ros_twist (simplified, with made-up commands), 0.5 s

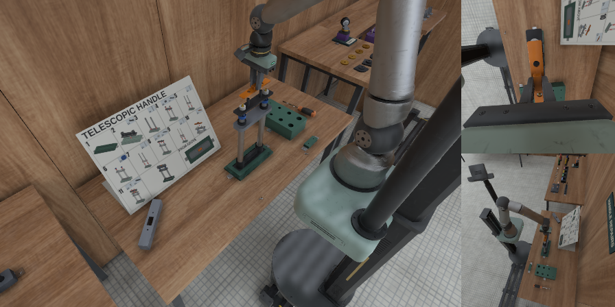R 459 1 1088, 3 0 -100, 100 1 3, 15. Base. Camera -45 653 1633, 46 -49 -74, -72 -69 0

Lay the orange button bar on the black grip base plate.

twist: {linear: {x: -0.013, y: 0.001, z: -0.022}, angular: {x: 0.01, y: -0.56, z: 0.00}}
gripper: {position: 0.000}
cmd_vel: {linear: {x: 0.000, y: 0.000}, angular: {z: 0.000}}
